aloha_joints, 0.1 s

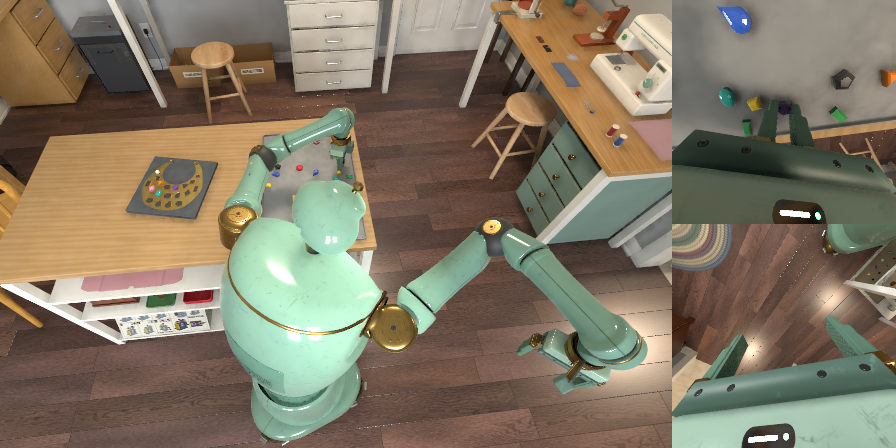R joints 129 13 62 108 15 132 3, 258 -565 193, 0 0 -100, 0 100 0, 110. L joints 94 35 -61 82 125 -136 20, 632 235 21, 2 -1 -100, 95 30 2, 17. Torso joints 147. Base. Camera -139 -261 1009, 45 30 -84, 56 -83 0
[1.640, 0.607, -1.057, 1.426, 2.178, -2.370, 0.342, 0.15, 2.246, 0.221, 1.085, 1.890, 0.267, 2.298, 0.047, 1.00, 0.147, 0.000, 0.000, 0.000]

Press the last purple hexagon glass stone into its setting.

[1.655, 0.611, -1.064, 1.427, 2.197, -2.378, 0.350, 0.08, 2.246, 0.221, 1.085, 1.890, 0.267, 2.298, 0.047, 1.00, 0.147, 0.000, 0.000, 0.000]
